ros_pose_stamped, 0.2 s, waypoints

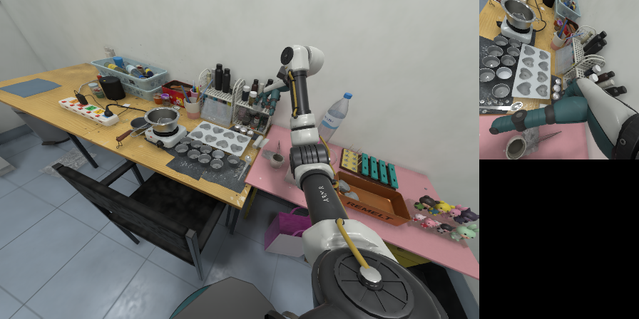R 549 -557 216, -15 2 -99, 99 7 -15, 96, tips 95 -23 82, 20 42 63, 5 136 116, -12 104 123, -21 37 55. Base. Head -38 36. Camera 168 -59 543, 49 -49 -72, -60 -79 13
pose: {position: {x: 0.5495, y: -0.5571, z: 0.2163}, orientation: {x: -0.680, y: -0.729, z: 0.045, w: 0.064}}
gripper: {position: 0.0960}
thumb: {thumb_x: 0.0953, thumb_y: -0.0232, thumb_z: 0.0820}
index: {index_x: 0.0204, index_y: 0.0418, index_z: 0.0635}
middle: {middle_x: 0.0047, middle_y: 0.1361, middle_z: 0.1159}
ring: {ring_x: -0.0120, ring_y: 0.1037, ring_z: 0.1225}
little: {little_x: -0.0210, little_y: 0.0372, little_z: 0.0549}
base: {forward: 0.0000, left: 0.0000, turn_left: 0.000}
head: {pan: -0.661, tilt: 0.628}

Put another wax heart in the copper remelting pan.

pose: {position: {x: 0.5511, y: -0.5579, z: 0.2150}, orientation: {x: -0.681, y: -0.728, z: 0.045, w: 0.063}}
gripper: {position: 0.0956}
thumb: {thumb_x: 0.0952, thumb_y: -0.0226, thumb_z: 0.0827}
index: {index_x: 0.0204, index_y: 0.0413, index_z: 0.0639}
middle: {middle_x: 0.0043, middle_y: 0.1407, middle_z: 0.1126}
ring: {ring_x: -0.0130, ring_y: 0.0988, ring_z: 0.1236}
little: {little_x: -0.0205, little_y: 0.0370, little_z: 0.0552}
base: {forward: -0.0129, left: 0.0041, turn_left: -0.043}
